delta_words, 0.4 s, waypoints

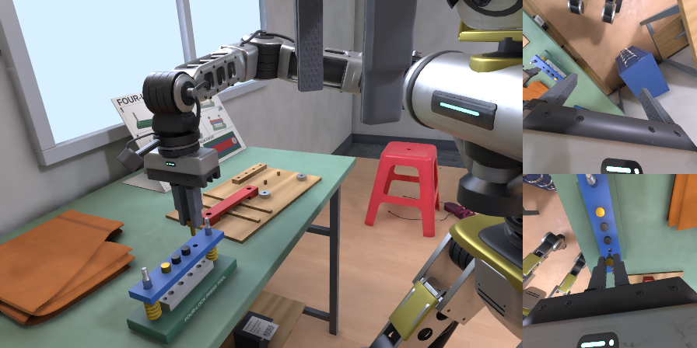R -138 290 531, 0 100 0, -89 0 45, 14. L 51 42 256, 0 100 0, 20 0 -98, 110. Base. Camera 424, -3 38 92, 100 7 0

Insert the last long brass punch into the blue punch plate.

R down 3 tipaway 0 close 14 L right 0 B500500500
